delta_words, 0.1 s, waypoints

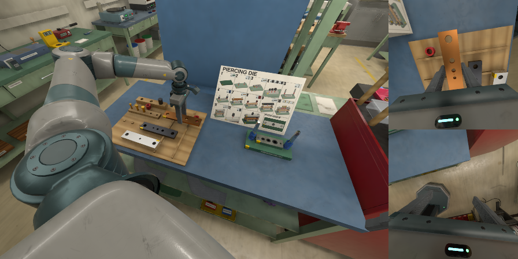R 468 409 17, 0 100 0, 74 0 -67, 128. L -66 556 575, 0 100 0, -33 0 -94, 50. Base. Head 42 48. Camera 643, 0 75 66, 100 0 0

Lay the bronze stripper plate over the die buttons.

R right 1 tipaway 0 L right 90 up 60 near 20 cw 1 close 10 B500500500
